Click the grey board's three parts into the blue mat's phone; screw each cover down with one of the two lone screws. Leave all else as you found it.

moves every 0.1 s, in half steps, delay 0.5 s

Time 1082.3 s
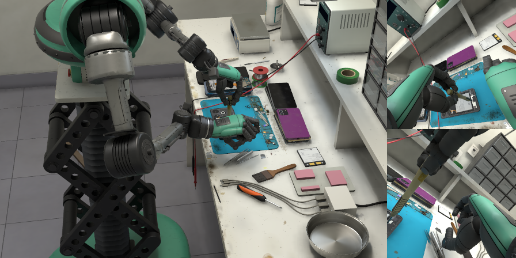C536 R538771612561579509578439512016t517525606i517568607m506544574r490541566l479539560e464718528 L525751634501600503407502462004t515461624i523442625m506442625r490457556l478458551e472717702

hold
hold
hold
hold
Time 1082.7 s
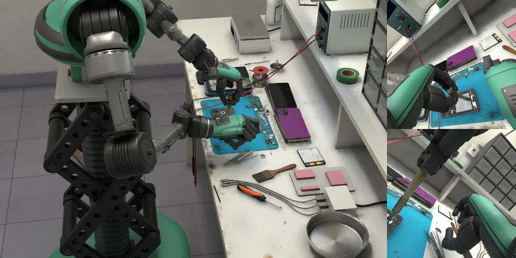C536 R538771612561579509578439512016t517525606i517568607m506544574r490541566l479539560e464718528 L525751634501600503407502462004t515461624i523442625m506442625r490457556l478458551e472717702

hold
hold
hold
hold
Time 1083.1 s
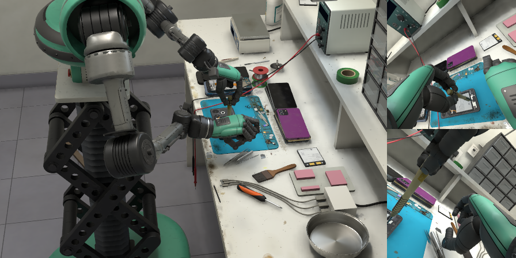C536 R538771612561579509578439512016t517525606i517568607m506544574r490541566l479539560e464718528 L525751634501600503407502462004t515461624i523442625m506442625r490457556l478458551e472717702

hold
Lt500490497i499505499m500507497
hold
hold
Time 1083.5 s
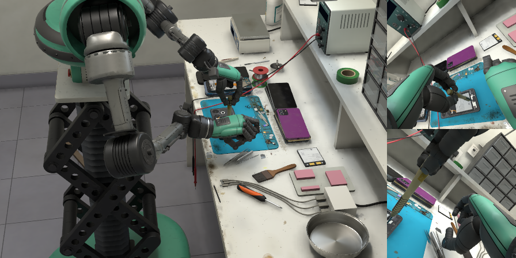C536 R538771612561579509578439512016t517525606i517568607m506544574r490541566l479539560e464718528 L525751634501600503407502462004t515461624i523442625m506442625r490457556l478458551e472717702

hold
hold
hold
hold
